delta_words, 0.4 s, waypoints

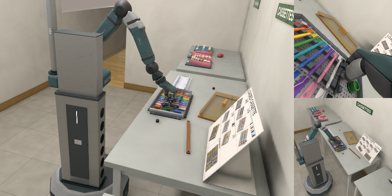R 187 618 1345, 7 100 -2, 95 -7 -30, 0, tips 14 41 123, 18 52 125, 6 44 68. Base. Camera 656, 3 41 91, 100 -7 0

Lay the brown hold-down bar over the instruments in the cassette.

R up 19 near 1 tipaway 0t501504500i500497499m500500500 B499500500
